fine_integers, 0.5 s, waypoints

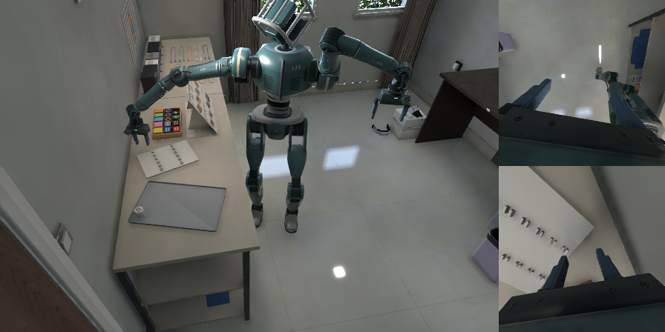R 254 -754 880, -1 -1 -100, 2 -100 1, 52. L 313 474 1217, 0 0 -100, 0 -100 0, 110. Base. Camera 1533 54 1984, -72 -11 -68, -15 99 0
25418,-75389,87990,31351,376,-150,5245,31259,47442,121693,-31408,-1,-12,11000,0,0,0

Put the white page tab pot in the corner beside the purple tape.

25475,-75373,87992,31347,376,-164,5245,31325,47469,121621,-31413,0,9,11000,14784,5031,-25
